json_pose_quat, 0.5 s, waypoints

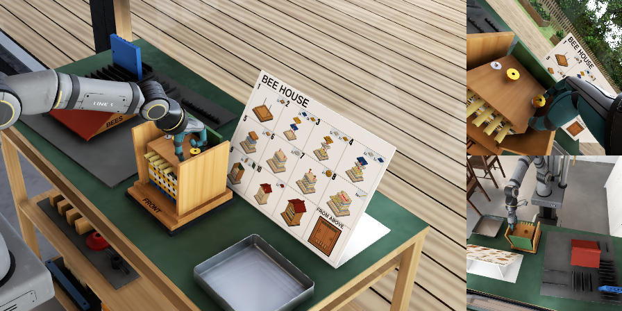R 557 -85 179, 0 0 -100, 100 0 0, 29, tips 13 11 104, 12 69 105, 5 37 62. Base. Camera -183 -1114 1131, 51 61 -60, 77 -64 1
{"arm": {"position": [0.557, -0.085, 0.179], "rotation": [0.001, -0.706, -0.708, 0.002], "gripper": 0.029, "thumb": [0.013, 0.011, 0.104], "index": [0.012, 0.069, 0.105], "middle": [0.005, 0.037, 0.062]}, "base": [0.000, 0.000, 0.000]}

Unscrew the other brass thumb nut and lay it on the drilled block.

{"arm": {"position": [0.568, -0.082, 0.177], "rotation": [0.001, -0.705, -0.709, 0.001], "gripper": 0.024, "thumb": [0.013, 0.018, 0.104], "index": [0.013, 0.068, 0.105]}}
